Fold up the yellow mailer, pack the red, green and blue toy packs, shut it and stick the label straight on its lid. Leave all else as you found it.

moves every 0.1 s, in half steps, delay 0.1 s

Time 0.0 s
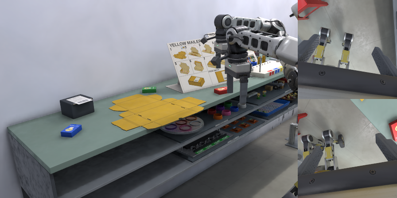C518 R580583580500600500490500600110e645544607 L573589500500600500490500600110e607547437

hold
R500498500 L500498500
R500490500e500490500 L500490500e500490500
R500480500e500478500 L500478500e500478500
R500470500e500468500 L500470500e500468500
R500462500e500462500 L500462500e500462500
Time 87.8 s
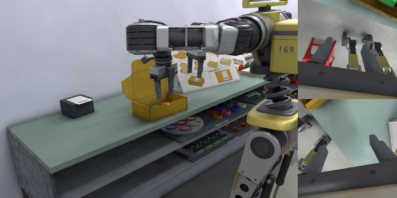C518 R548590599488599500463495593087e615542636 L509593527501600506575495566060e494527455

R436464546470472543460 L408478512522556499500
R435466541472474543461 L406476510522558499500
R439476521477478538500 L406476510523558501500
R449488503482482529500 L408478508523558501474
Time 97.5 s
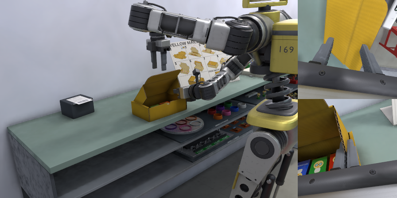C518 R525605583445520581583505555002e595587598 L508575568500600500559500420055e495514497

L516524478505500503500
L512522481510500506500
L511524483512500508500
L507528486512500510500
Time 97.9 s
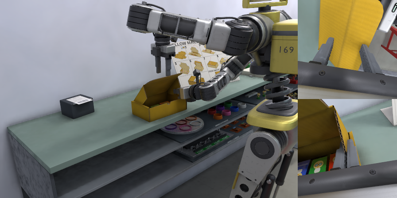C518 R525605583445518581583505555002e595587598 L511580564496600505560506420054e494515493

L504532491512500510500
L501532496512502510500
L498532498512502510500
L497532503510500508500
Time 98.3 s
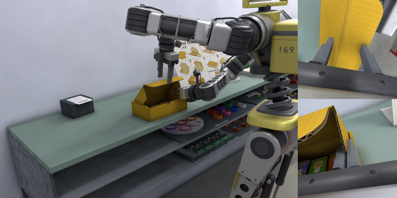C518 R525605583445518581583505555002e595587598 L512585563489598515558519421055e492517489

L495532505503500503500
L491530508495500497500
L490528510493500495500
L490524510493500495500
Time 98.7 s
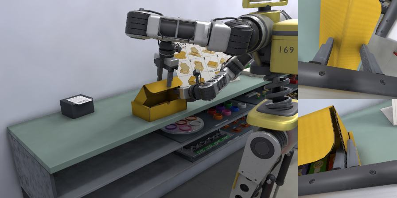C518 R525605583445519581583505555002e595587598 L511591564489598516558520421055e492520489

L492518510495500497500
L493514508498500498500
hold
hold
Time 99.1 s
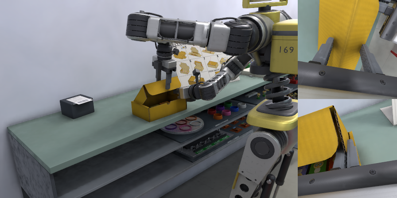C518 R524605584445519581583505555002e596587598 L510593566491599513559516421055e492522492

R502498498500500500520 L496504501500500500497
Re509508496 L496504501500500500496
R503498493500496500500
R508500490500492500500e518512500 L498504500
